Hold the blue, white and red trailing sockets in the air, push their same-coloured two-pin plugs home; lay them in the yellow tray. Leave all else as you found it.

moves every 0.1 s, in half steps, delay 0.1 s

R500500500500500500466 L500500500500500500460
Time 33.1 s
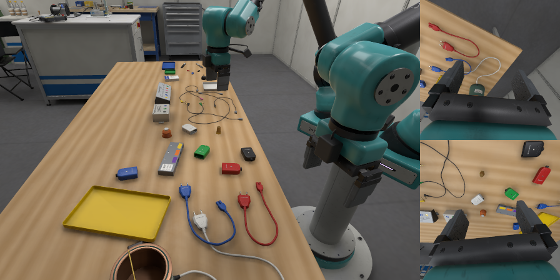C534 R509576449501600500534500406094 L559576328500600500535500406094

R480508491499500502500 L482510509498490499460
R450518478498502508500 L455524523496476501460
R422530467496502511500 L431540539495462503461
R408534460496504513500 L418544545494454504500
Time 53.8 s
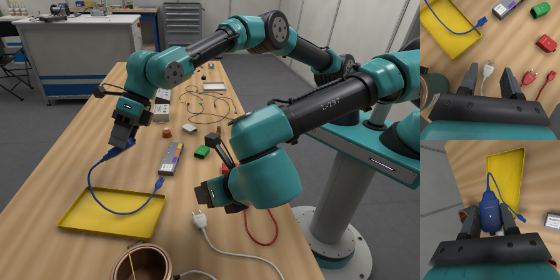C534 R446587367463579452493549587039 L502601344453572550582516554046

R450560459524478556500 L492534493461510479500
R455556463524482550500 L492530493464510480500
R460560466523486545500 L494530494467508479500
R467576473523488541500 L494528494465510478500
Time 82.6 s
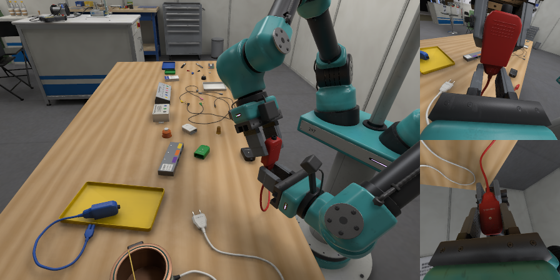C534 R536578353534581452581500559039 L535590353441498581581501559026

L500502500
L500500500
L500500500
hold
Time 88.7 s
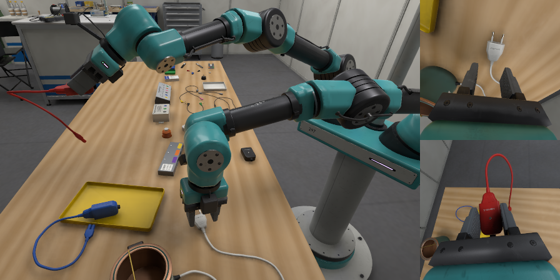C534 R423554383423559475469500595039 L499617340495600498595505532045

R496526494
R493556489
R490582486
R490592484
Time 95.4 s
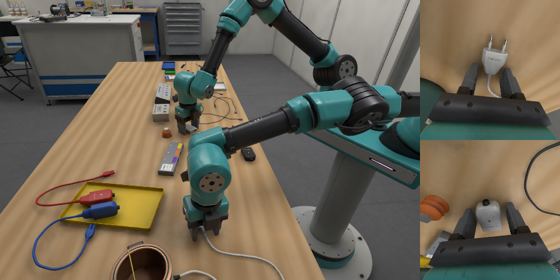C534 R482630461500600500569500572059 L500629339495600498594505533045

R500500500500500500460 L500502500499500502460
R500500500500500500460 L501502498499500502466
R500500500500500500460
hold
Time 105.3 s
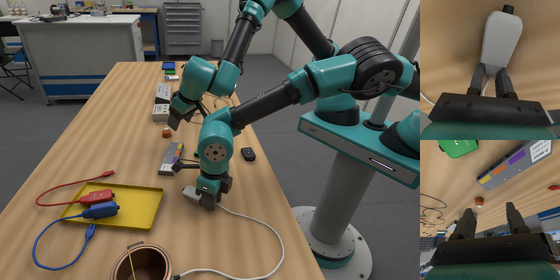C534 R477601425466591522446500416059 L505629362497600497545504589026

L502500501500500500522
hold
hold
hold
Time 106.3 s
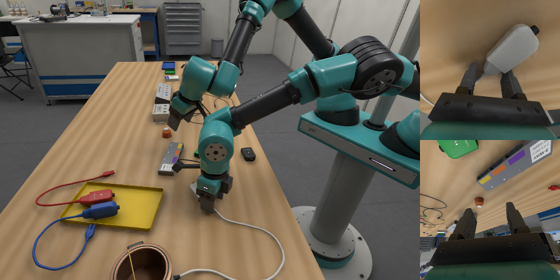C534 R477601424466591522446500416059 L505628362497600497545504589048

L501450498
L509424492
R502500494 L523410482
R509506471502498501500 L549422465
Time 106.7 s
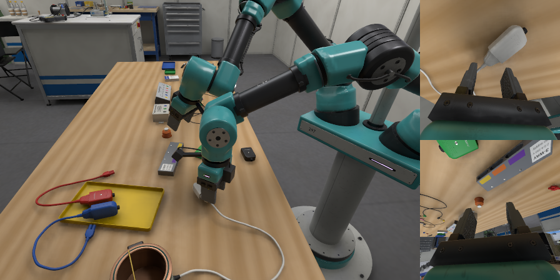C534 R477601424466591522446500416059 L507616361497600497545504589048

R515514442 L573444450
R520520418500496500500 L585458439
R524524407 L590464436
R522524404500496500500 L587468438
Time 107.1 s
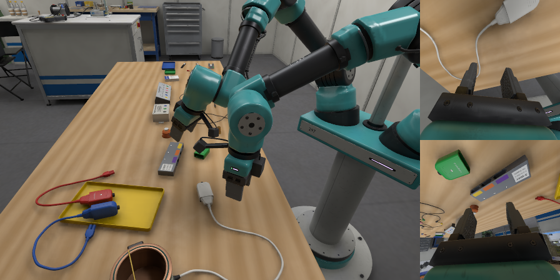C534 R481604410465591521448500415059 L523604349497600497545504589048

R525524403500494500500 L590468436
R526524401 L590468436
R524524400500496500500 L590468436
R521522408500496500500 L584470441
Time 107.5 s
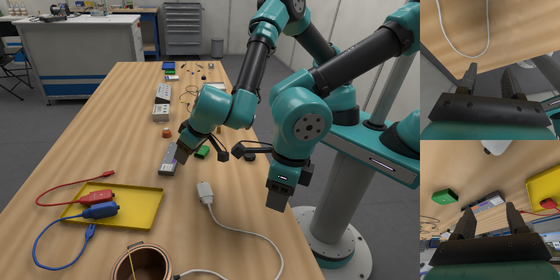C534 R486610389465591521450501413059 L543597336497600497545504589048

R521520414499496502500 L579472444
R519518428499496502500 L566476452
R513516445498496499500 L552480462
R508508469 L530488478
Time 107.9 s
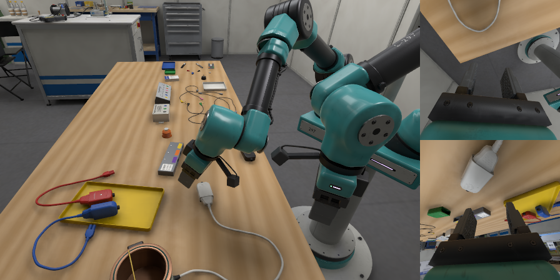C534 R491615370464591519453500412059 L560591323497600497545504589048

hold
L500500500
L500500500
R502502501498502499500
R507504504485518493500
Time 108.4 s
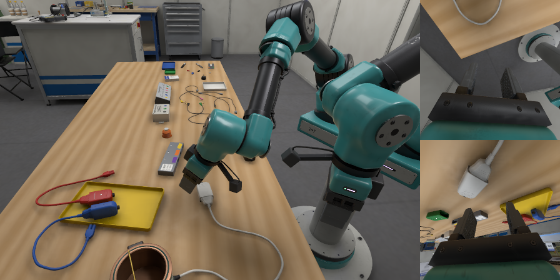C534 R491615369464591519453500412059 L561590323497600497545504589048

R512506508469536486500 L500500500
R518508510459550478500
R522508511456556473500
R522510511460560468500
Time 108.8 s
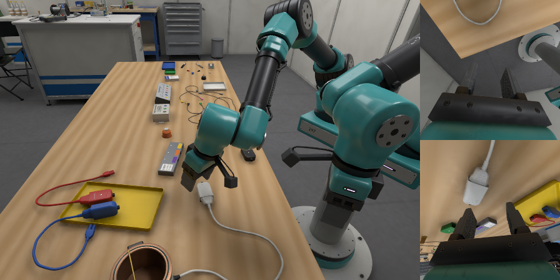C534 R495617371480598504428488431059 L561590323497600497545504589048

R520512511463558465500
R517528507471550467500
R511542506481536475500
R508548502488522484500
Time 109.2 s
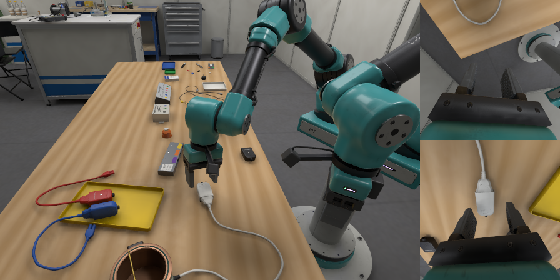C534 R498620373499599485407493465059 L561590323497600497545504589048

R502536501494510492500
R500522500
hold
hold
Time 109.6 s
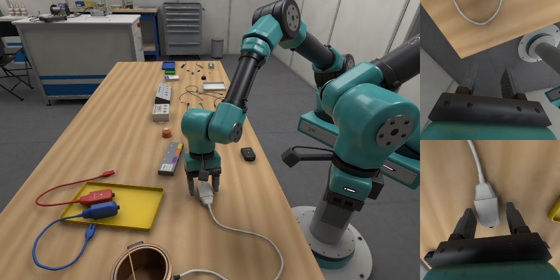C534 R499628373505598480403500475059 L561590323497600497545504589048

hold
R502500501500500500460
R500500500500500500460
R500500500500500500460
R500500500500500500460
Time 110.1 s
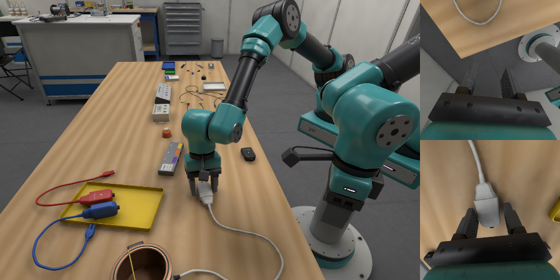C534 R499628373505598480403500475043 L561590323497600497545504589048

R500500500500500500460
hold
R500490500
R500472500
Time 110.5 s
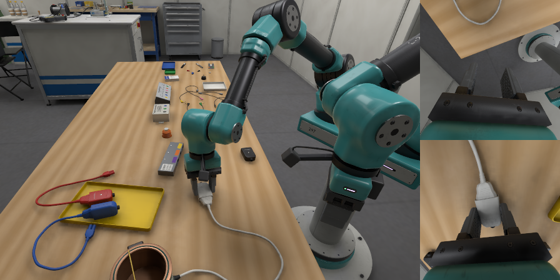C534 R499628373505598480403500475039 L561590323497600497545504589048

R492450498497498503500
R480438496496496505500
R459444491496496507500
R432464484493496510500
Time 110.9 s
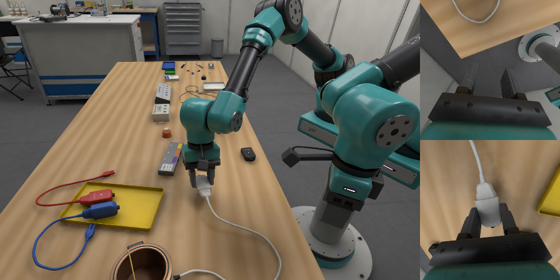C534 R497618372503598478404497473039 L561590323497600497545504589048

R415486483492494512500
R409496481492494512500
R410500479492494512500
R409502481491494514500
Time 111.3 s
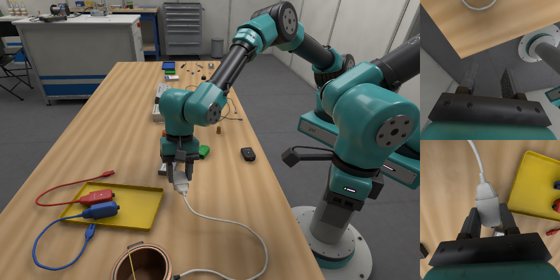C534 R480613369497596473405488470039 L561590323497600497545504589048

R417508484492496512500
R426518482493496510500
R440530485494496511500
R461542490495498509500
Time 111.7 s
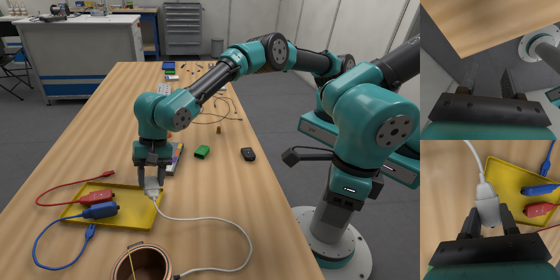C534 R460616364489594467408478467039 L561590323497600497545504589048

R477546493496498505500
R487540496
R495528496499500502500
R499512497
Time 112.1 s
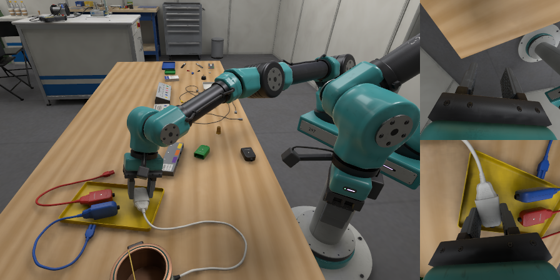C534 R456625363487593465410474466039 L561590323497600497545504589048

hold
hold
R500502500500500500514
hold
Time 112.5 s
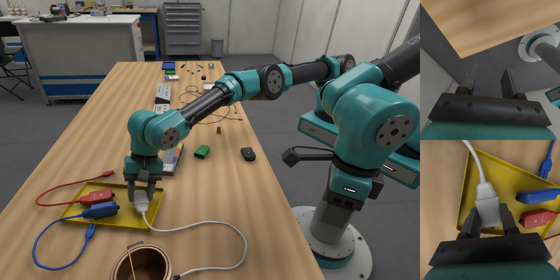C534 R456626363486592465410473466039 L561590323497600497545504589048

hold
hold
hold
hold
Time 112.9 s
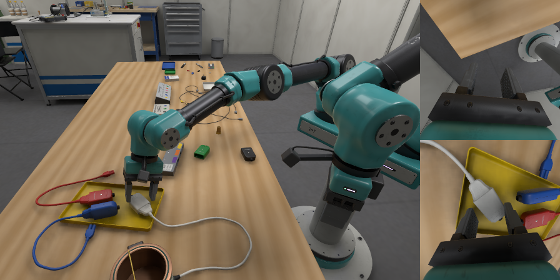C534 R456626363486592465410473466053 L561590323497600497545504589048

R501478503
R504454508
R506430514
R512422523
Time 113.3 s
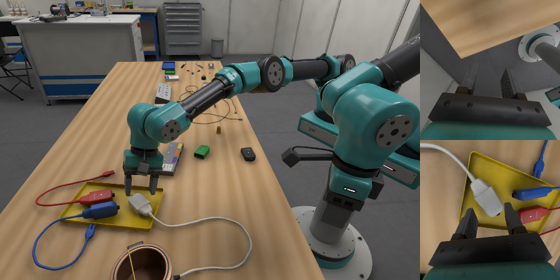C534 R457617364486592465410473466053 L561590323497600497545504589048

R519422538
R528432551
R534440564
R542444572
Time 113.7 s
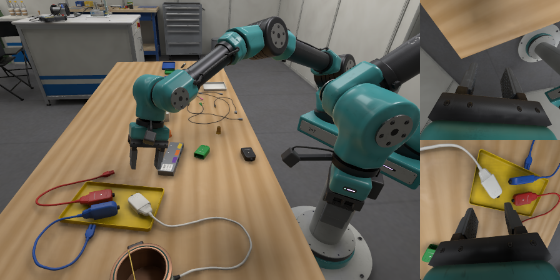C534 R461604373486592464410473466053 L561590323497600497545504589048

R543448575
R542452570
R535458560
R528466549
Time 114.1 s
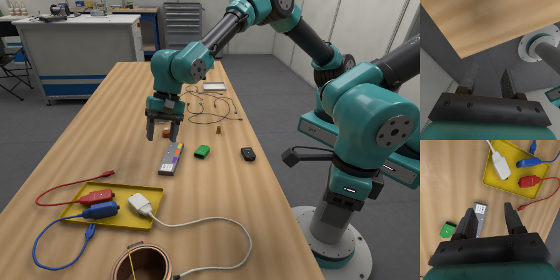C534 R470592389485592464410473466053 L561590323497600497545504589048

R517480531
hold
hold
hold
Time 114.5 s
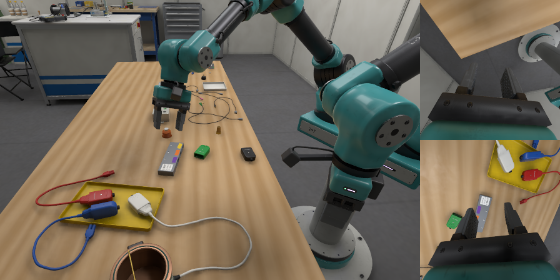C534 R473589394486592465410473466053 L561590323497600497545504589048

hold
hold
hold
hold
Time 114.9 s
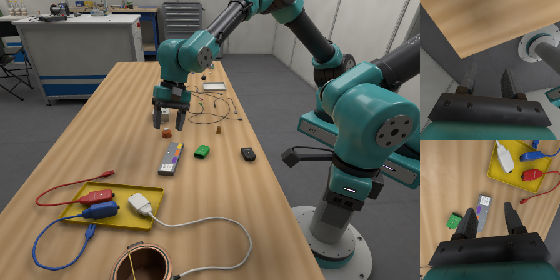C534 R473589394486592465410473466053 L561590323497600497545504589048

hold
hold
hold
hold
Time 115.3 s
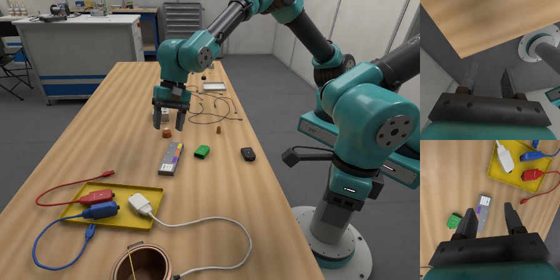C534 R473589394486592465410473466053 L561590323497600497545504589048

done
